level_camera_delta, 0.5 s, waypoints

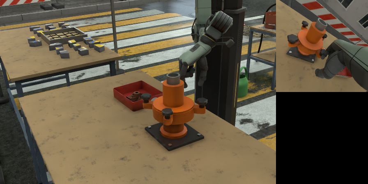R 194 499 1172, 0 100 -1, -97 -1 -24, 28, tips 20 22 148, 20 86 149, 8 52 89, -13 48 80. Base. Camera 1440, -2 41 91, 100 5 0

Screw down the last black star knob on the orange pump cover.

R451500467500500499504t499501500i499510501m500500500r500500500 B500500500
